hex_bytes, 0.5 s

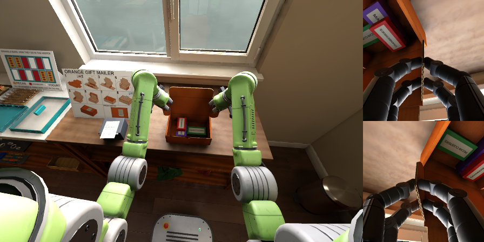R 173 510 498, -12 89 45, -93 6 -37, 0, tips 18 -15 145, 18 -2 143, -18 4 145, -18 -9 145. L -84 512 519, 18 88 43, -87 -6 49, 0, tips 18 5 146, 18 -7 146, -18 -7 146, -18 5 145. Base. Head 5 51. Camera 707, 0 78 63, 100 0 0

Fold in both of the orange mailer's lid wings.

8808DC80D9C76C5BCBFFF8008008008008008008008008008008008008857308126516BB44BFFF800800800800800800800800800800808818800800800800800
